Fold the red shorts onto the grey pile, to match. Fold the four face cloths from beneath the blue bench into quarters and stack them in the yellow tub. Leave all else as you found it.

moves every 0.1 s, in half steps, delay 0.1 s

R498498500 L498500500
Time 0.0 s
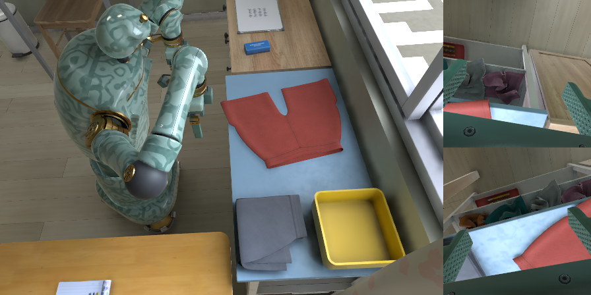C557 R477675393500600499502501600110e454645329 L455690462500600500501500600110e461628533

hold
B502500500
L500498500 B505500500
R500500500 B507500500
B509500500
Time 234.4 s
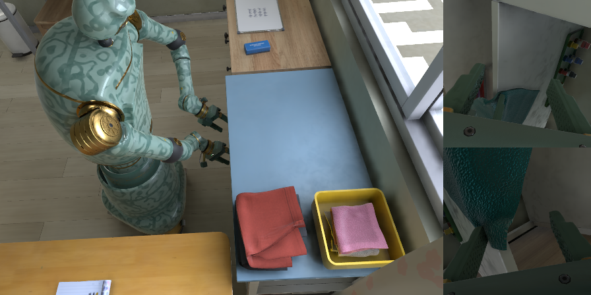C557 R499809439578562491438578507072e445721397 L493783468574566487565425489072e439710536

R504494500502500500497
R510488497
R512486497500500500497
R508488497
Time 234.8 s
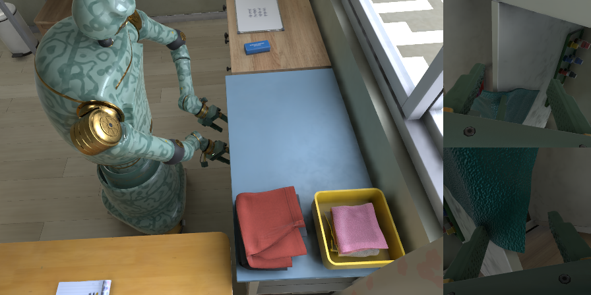C557 R500807438578562491438578508066e446721395 L493783468574566487565425489072e439710536

R506488501500500500497
R508488499
R506488497500500500497
R504488498
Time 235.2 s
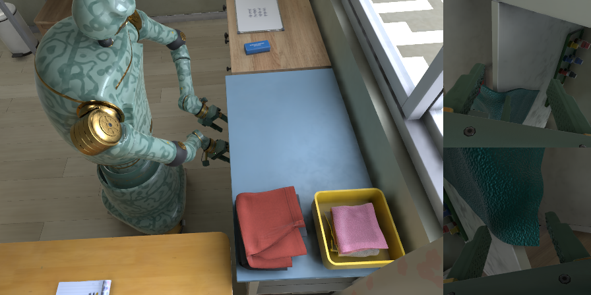C557 R502805438578562491438578507060e449720393 L493783468574566487565425489072e439710536

R502488500500500500497
R502488500
R502490500500500500497
R502492500
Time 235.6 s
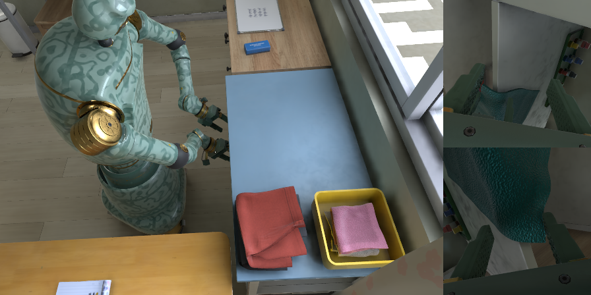C557 R502803438577563491438578507054e451720390 L493783468574566487565425489072e439710536

R500494500500500500497
hold
R500500498500500498497
hold
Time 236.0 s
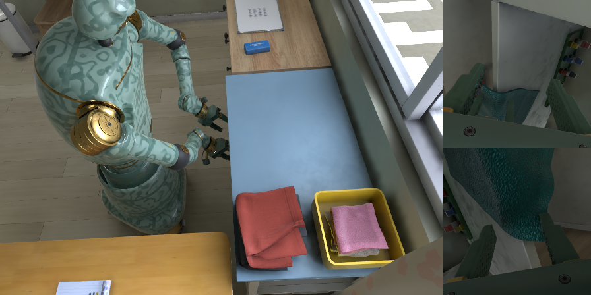C557 R503802438578563491438578507048e451720389 L493783468574566487565425489072e439710536

R500500500500500500497
R500498500
R500498500500500500497
hold
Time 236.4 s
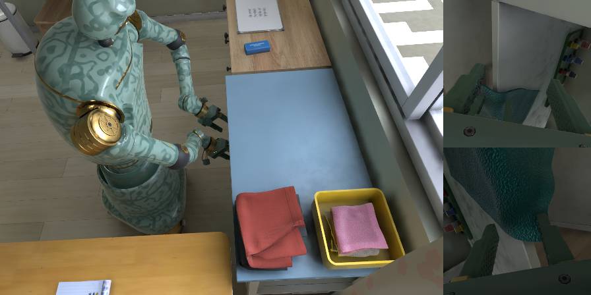C557 R503802438578562491438578507042e451720389 L493783468574566487565425489072e439710536

R500500500500500500497
hold
R498498500500500500497
R498498500
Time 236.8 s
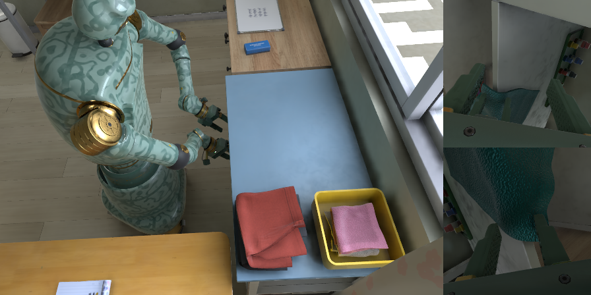C557 R503802438578562491438578507036e451720389 L493783468574566487565425489072e439710536

R500500500500500500497
R500500500
R500498500500500500497
hold
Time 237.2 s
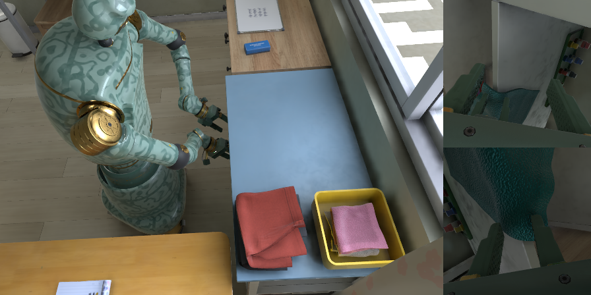C557 R503802438578562491438578507030e451720389 L493783468574566487565425489072e439710536

R500500498500500500497
hold
R498500500500500500497
hold
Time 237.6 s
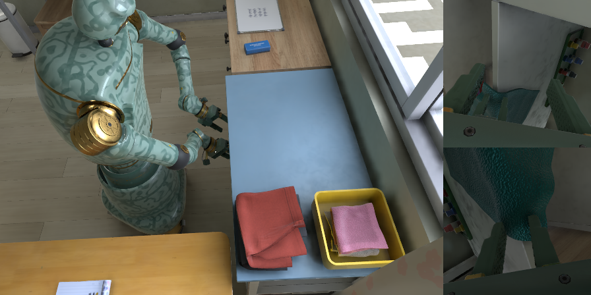C557 R503802438578562491438578507024e451720389 L493783468574566487565425489072e439710536

R500498500500500500497
hold
R500498500500500500497
hold
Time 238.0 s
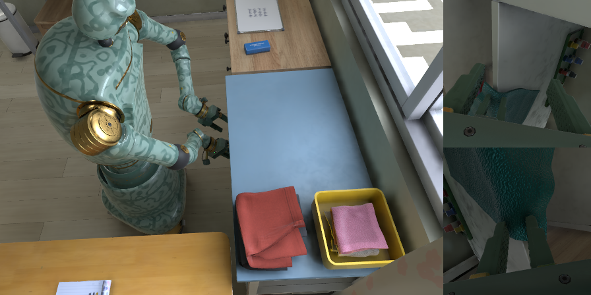C557 R503802438578562491438578507018e451720389 L493783468574566487565425489072e439710536

R500500500500500500497
hold
R500500500500500500497
R498498500
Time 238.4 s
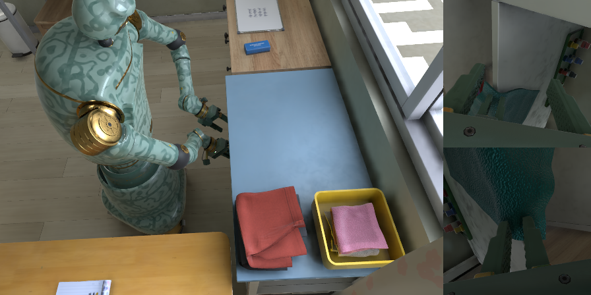C557 R503802438578562491438578507012e451720389 L493783468574566487565425489072e439710536

R498498500500500500497
R500496498500500500495
R502488496500500502500e518494486
R505480493501500506500e527490475
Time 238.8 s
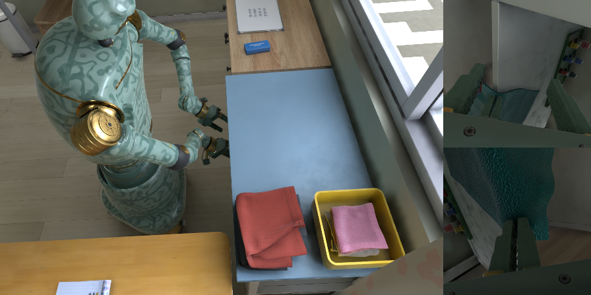C557 R503801438577563491438578507004e451720389 L493783468574566487565425489072e439710536

R505476493501500508500
R509478491501500506500
R516486486
R524496479
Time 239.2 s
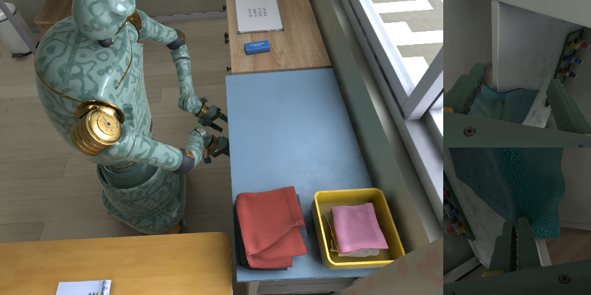C557 R504797436575566491434575508004e456718383 L493783468574566487565425489072e439710536

R525500477
R522500481
R513504488
R505512495
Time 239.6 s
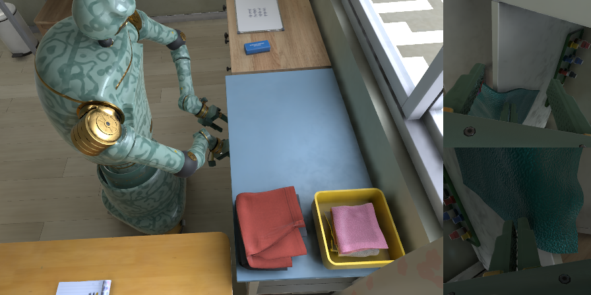C557 R509797432575566491434575508004e459717380 L493783468574566487565425489072e439710536

R502514498
R500510500
R500504500
hold
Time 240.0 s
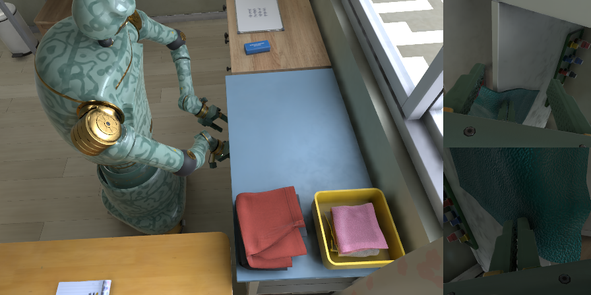C557 R510799432575566491435575508003e458717381 L493783468574566487565425489072e439710536

hold
hold
hold
R506502499
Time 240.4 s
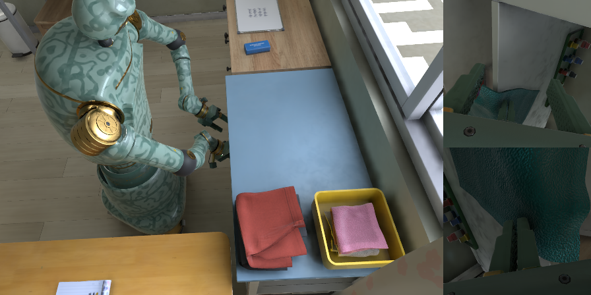C557 R510799432575566491435575508003e458717381 L493783468574566487565425489072e439710536

R514502500
R518502500
R518500500
R518500500
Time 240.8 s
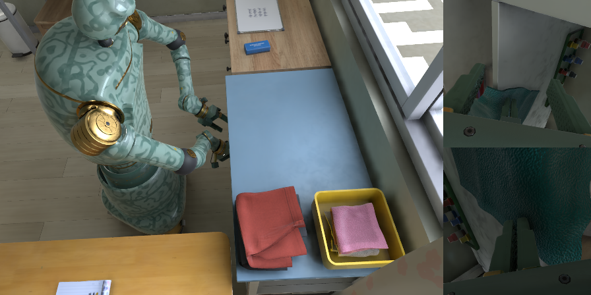C557 R512799432575566491435575508003e459717382 L493783468574566487565425489072e439710536

R516498500
R508484497
R499468490
R486462469500496502500e526488436
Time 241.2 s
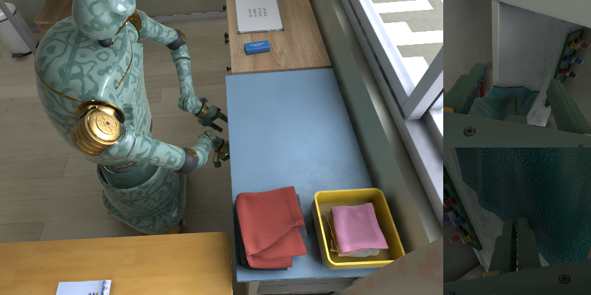C557 R514797432575566491434575508004e460716382 L493783468574566487565425489072e439710536

R474464449500492502500
R468468437500490502500
R468468435498490502500
R468466435499488504500
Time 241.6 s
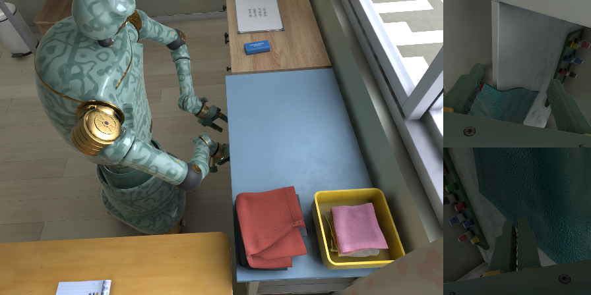C557 R509790421574567496433574504004e464714366 L493783468574566487565425489072e439710536

R468466433500488504500e507472410
R470466433500490502500e504468417
R468468435498490502500e498468420
R468468435498490502500e494466420
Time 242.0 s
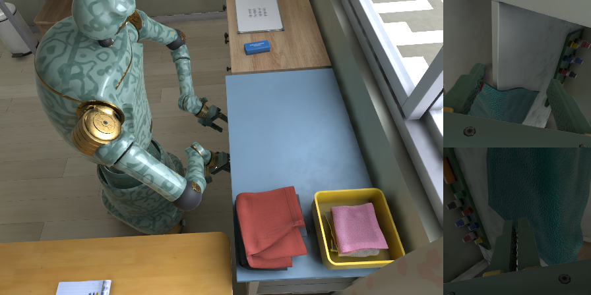C557 R503783408573569502431573499004e465708347 L493783468574566487565425489072e439710536

R470470437500490502500
R481480460500494502500
R492492485
hold
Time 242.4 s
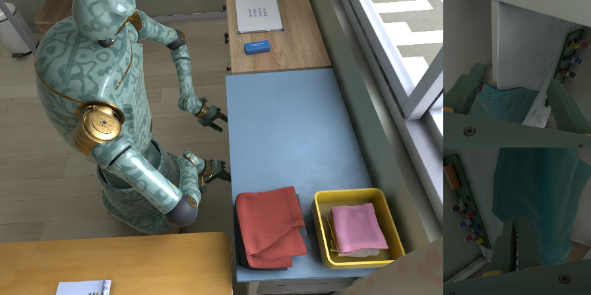C557 R498778398571570506430571495004e464702333 L493783468574566487565425489072e439710536

hold
hold
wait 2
L506514479500506498500
L513530458500512496500
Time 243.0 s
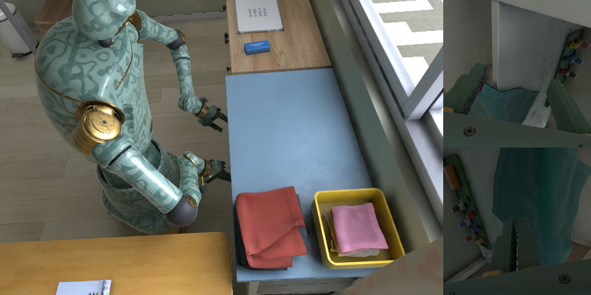C557 R498778398571570505430571495004e464702333 L493783468574566487565425489072e439710536

L516540448497516494500e523518455
L514540448497518494500e523516455
L512538450497518494500e519516455
L512538450499516494500e516518454
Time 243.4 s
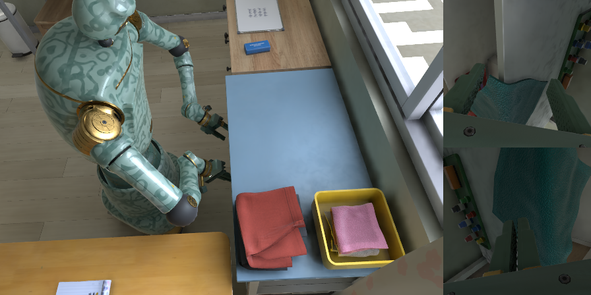C557 R498778398571570505430571495004e464702333 L496790459574563479561422483072e443714528

L514538450499516494500
L512538448498516496500
L512538448498516496500
L510538452500516496500
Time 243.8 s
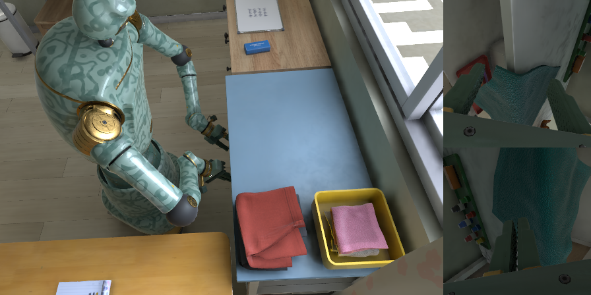C557 R498778398571570505430571495004e464702333 L499798448574560469555420477072e445718517

L506530469
L503518488500504500500
L500514498
L500514502
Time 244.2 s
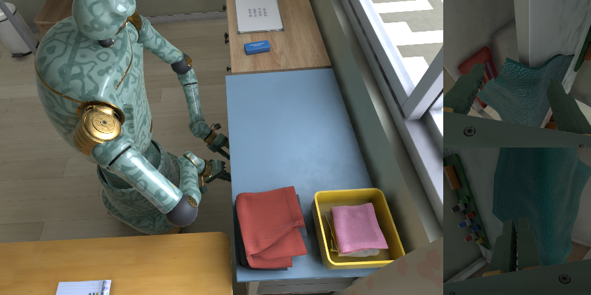C557 R498778398571570505430571495004e464702333 L500805441572558463552419473072e446720509

L500514500
L500514500
L500514498
L502514500
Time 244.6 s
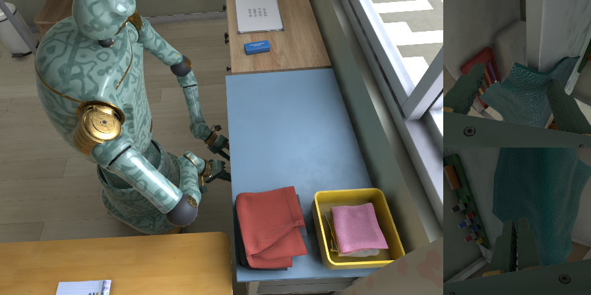C557 R498778398571570505430571495004e464702333 L500808441572558463552419473072e445722506

hold
hold
L498502500500500500500
hold
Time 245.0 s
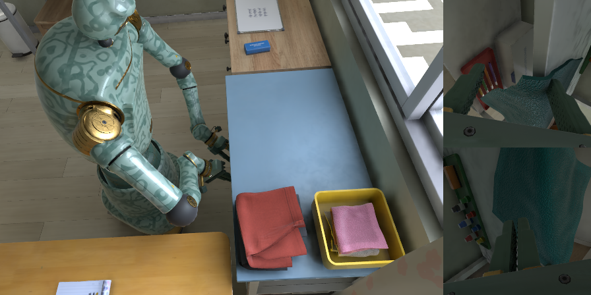C557 R498778398571570505430571495004e464702333 L501810441572558463552419474073e445722504

hold
hold
hold
hold
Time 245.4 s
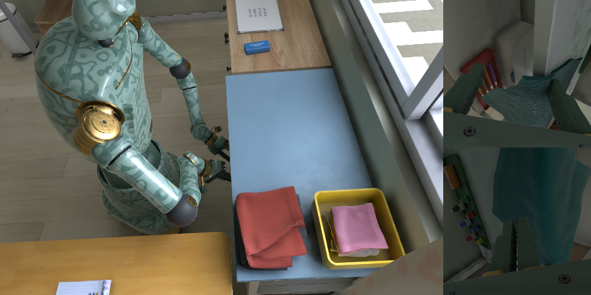C557 R498778398571570505430571495004e464702333 L501810441573558463551418474073e444722504

hold
hold
hold
hold
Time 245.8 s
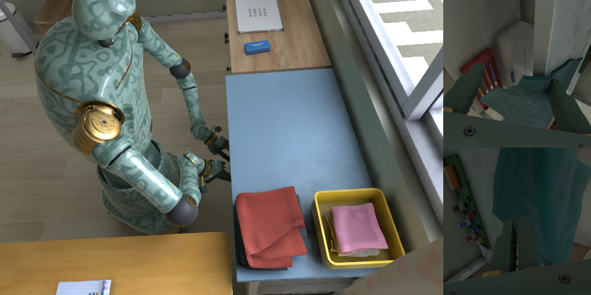C557 R498778398571570505430571495004e464702333 L501810441573558463551418474073e444722504

hold
hold
hold
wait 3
L501502512500498502500
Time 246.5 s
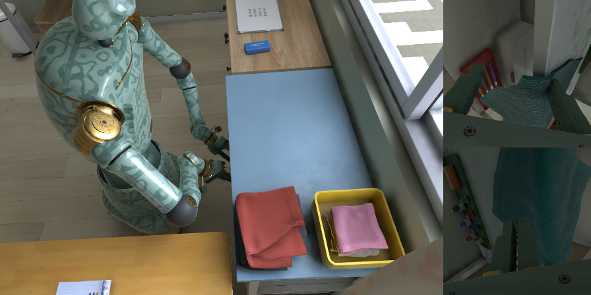C557 R498778398571570505430571495004e464702333 L501810441573558463551418474073e444722504

L505502524500496502500
L506502532
L506502534500494500500e504494516
L506502535
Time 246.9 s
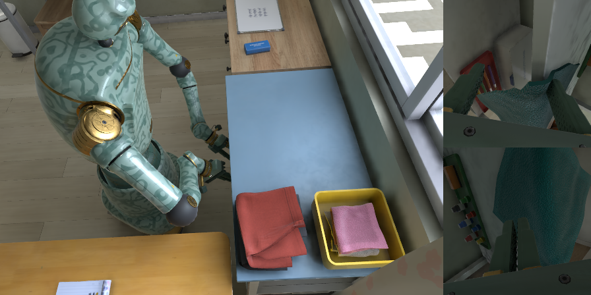C557 R498778398571570505430571495004e464702333 L501810444573558464552418475073e444722506

L506502534500494502500
L506502534502494502500
L506502534502494502500
L506502532
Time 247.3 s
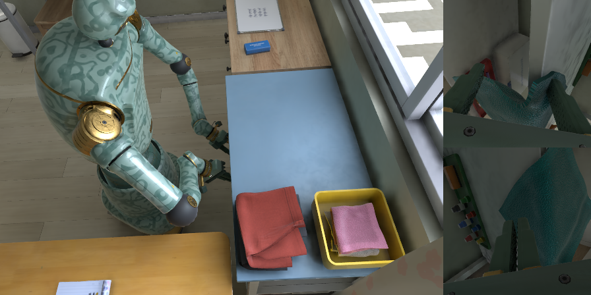C557 R498778398571570505430571495004e464702333 L503810451575558467553418477073e445721510

L506502534500494500500
L506502534500494500500
L506502532500494502500
L505502522
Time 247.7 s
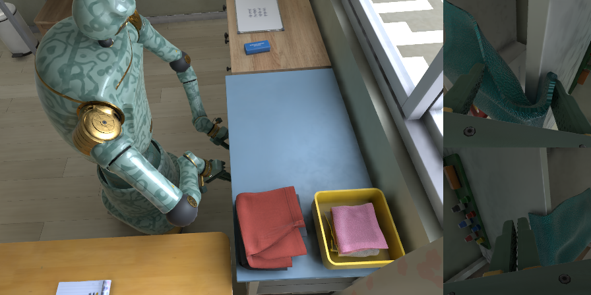C557 R498778398571570505430571495004e464702333 L504810457576557469553418478073e444720513

hold
hold
hold
hold
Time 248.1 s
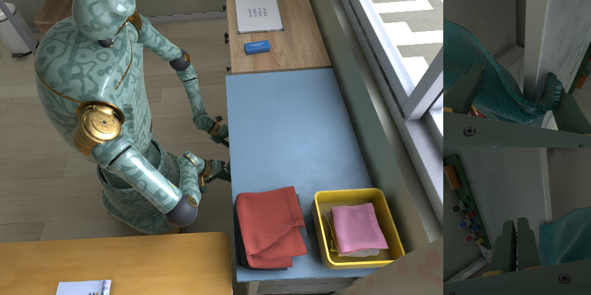C557 R498778398571570505430571495004e464702333 L505810459576558470554418479073e444720514

hold
hold
L496490502500500498500
L492480503497500494500
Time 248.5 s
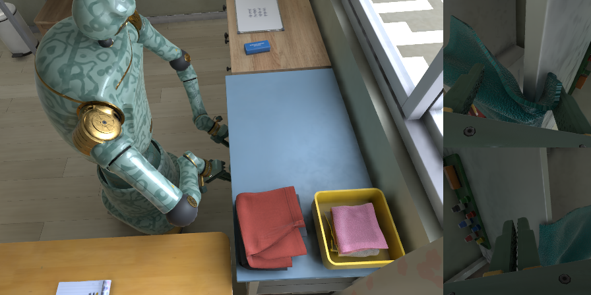C557 R498778398571570505430571495004e464702333 L505810459576558470554418479073e444720514

L488472503497500492500
L484472504497500492500
L482472504497500490500
L482474504497500490500e490496517
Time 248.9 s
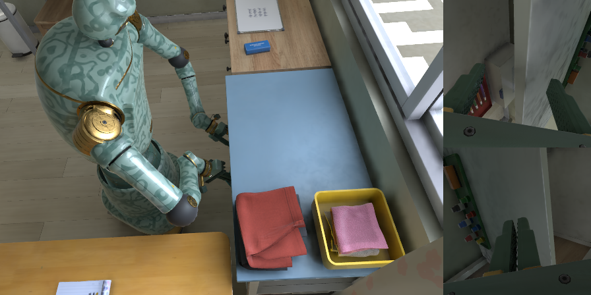C557 R498778398571570505430571495004e464702333 L502805460578554469550416480072e442719519

L488484503
hold
hold
hold
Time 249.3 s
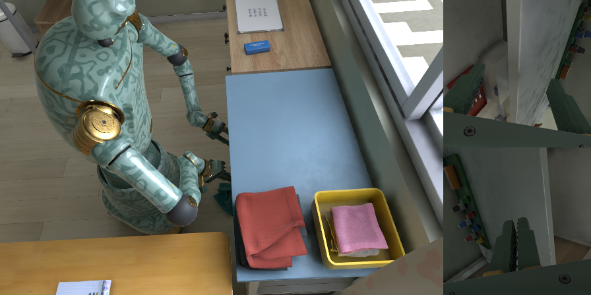C557 R498778398571570505430571495004e464702333 L500802461581550469547413482072e440719521

hold
R486514502501502506540 L486500504501492510533
R474530501499504512540 L473500509503484522500
R468538502500504516540 L465502512505480528500
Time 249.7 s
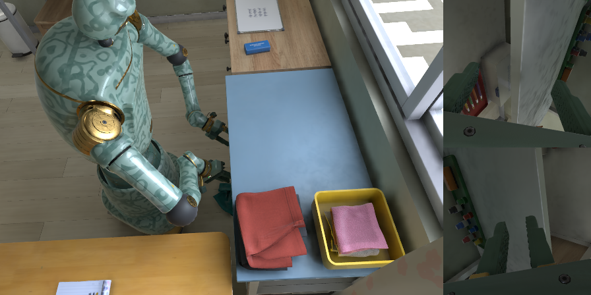C557 R496780398569572505428569495037e463702334 L498802461579554472551416483099e440718522

R468538502500506516540 L467502514505482528500
R468538502500506516540 L465502512505482528500
R468538502498506518528e500510516 L465502512505482528500
R468536504498504518500e502508518 L465502510505482528500
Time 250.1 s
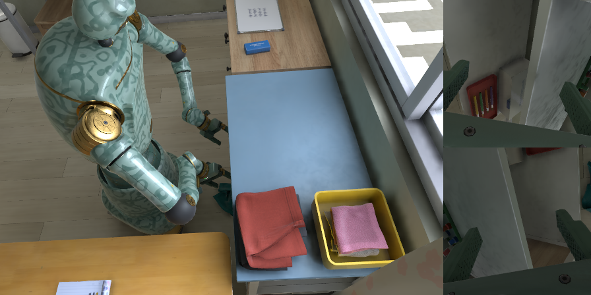C557 R490788399561579502421561498100e462706336 L491802464570570484569428488105e439717525

R468536504500506516500e500510516 L465502512505480528500
R466538504500506516500 L463500513505480528500
R468540502500506516500 L463506513505482528500
R474554501500502518500 L471530508503490526500
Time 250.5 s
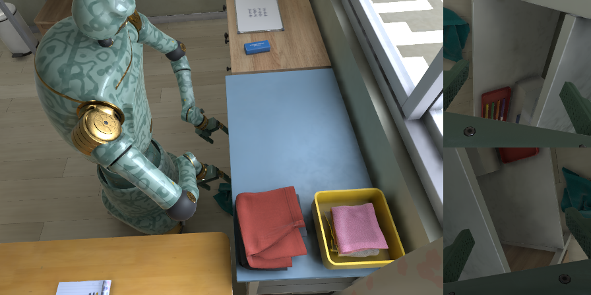C557 R483796400551586500414551501105e462708339 L484802466556583496583444496105e438717526

R478572503500500520500 L478556505503496524500e517506476
R482582502501500522500 L482570502501500524500
R482582504501500522500 L484570502501500524500
R482580502500500520500e496520549 L482570502501500524500
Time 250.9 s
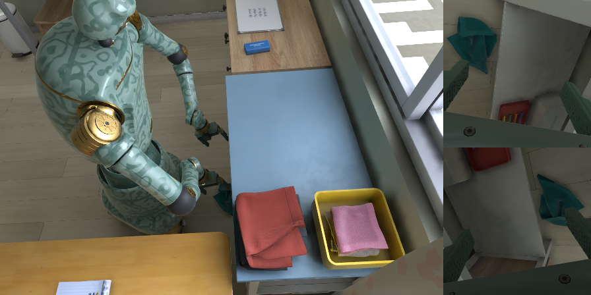C557 R479811400538593499407538502105e460712345 L479814468541591499591459498105e441718522

R480580502500500520500e494520553 L480570502499500524500
R480580502501500522500 L480570502499500526500
R484574502500500520500 L482564502501500524500
R490546501499500512500 L490540501
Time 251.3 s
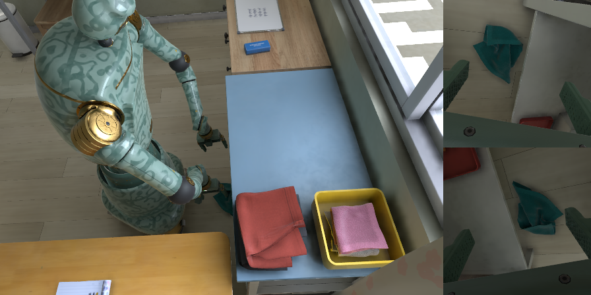C557 R475828401523597500403523502105e459717356 L476829468524597499597476498105e443721513

hold
R498500500 L498500500500500502500
hold
hold
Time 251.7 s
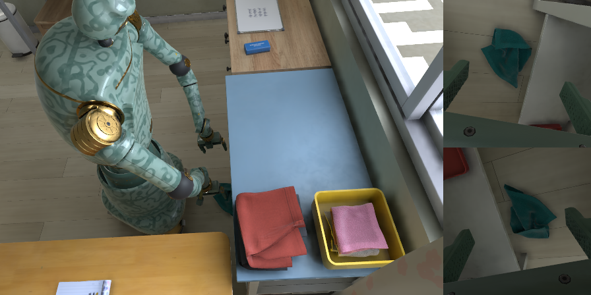C557 R474832401520598499402520501105e457719361 L475833468520598500598480498105e444722508

E498500
E485497
E460491
E427484
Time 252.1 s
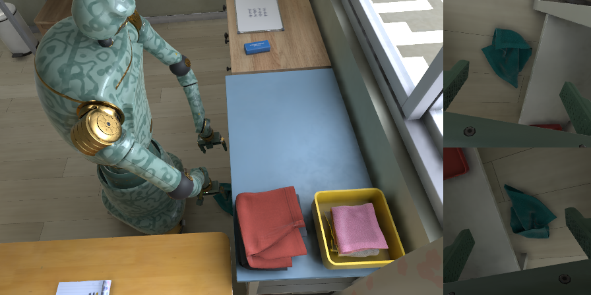C557 R474833401520598499402520501105e457719361 L475833468520598500598480498105e444722508

E394477
E368472
E350468
E344467
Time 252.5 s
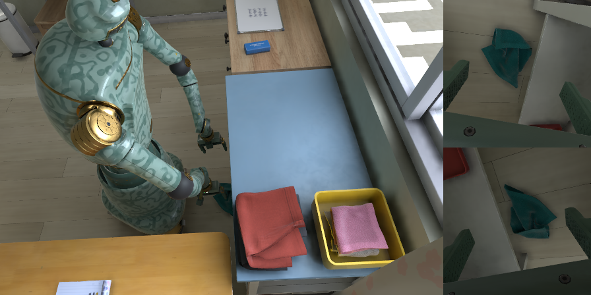C557 R474832401520598499402520501105e457719361 L475833468520598500598480498105e444722508

E348468
E365471
E390476
E424483
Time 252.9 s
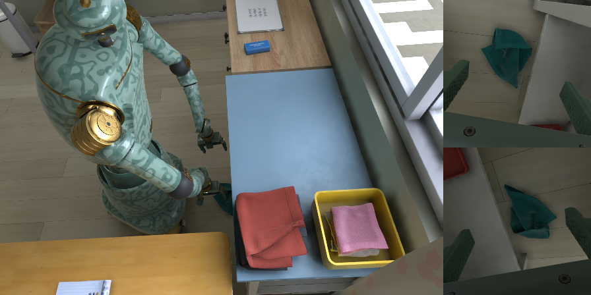C557 R474832401520598499402520501105e457719361 L475833468520598500598480498105e444722508

hold
hold
hold
hold
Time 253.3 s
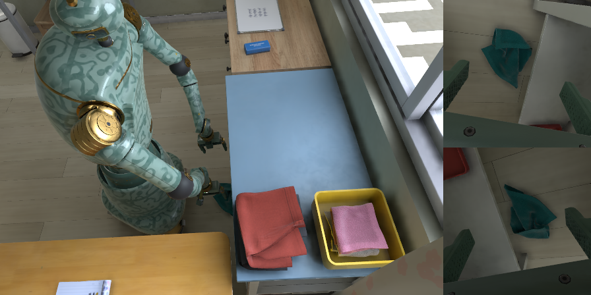C557 R474832401520598499402520501105e457719361 L475833468520598500598480498105e444722508

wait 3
E504501
E516501
E537502
E562504
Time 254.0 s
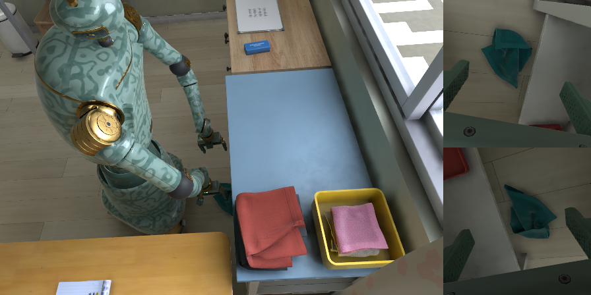C557 R474832401520598499402520501105e457719361 L475833468520598500598480498105e444722508

E588505
E612507
E634508
E652509
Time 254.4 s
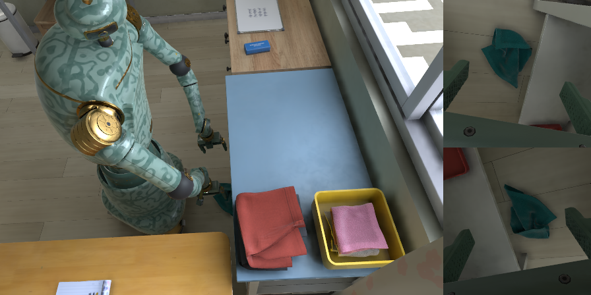C557 R474832401520598499402520501105e457719361 L475833468520598500598480498105e444722508

E667510
E678510
E685511
E686511
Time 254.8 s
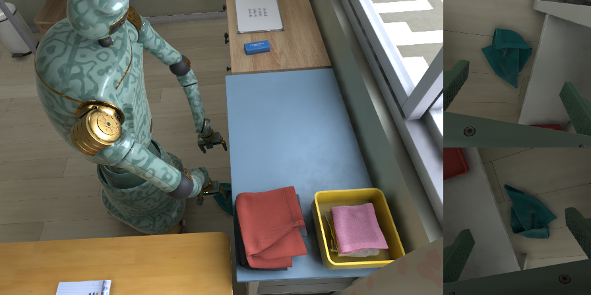C557 R474832401520598499402520501105e457719361 L475833468520598500598480498105e444722508

E683511
E676510
E665510
E649509
